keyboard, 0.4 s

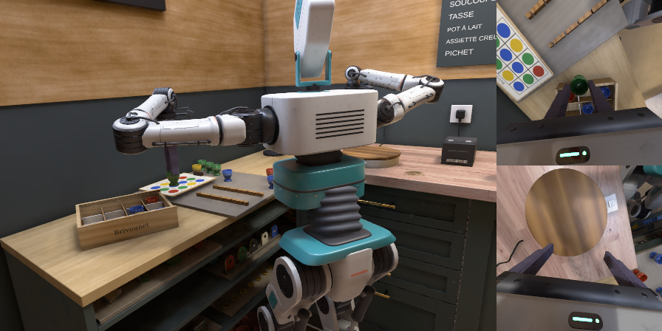R 449 244 1442, 0 100 0, -92 0 -39, 128. L -288 293 1135, 1 100 0, 50 0 -86, 47. Base. Camera 457, -1 25 97, 100 5 0

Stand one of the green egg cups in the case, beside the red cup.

L> a48 f15 s45 e1 x10
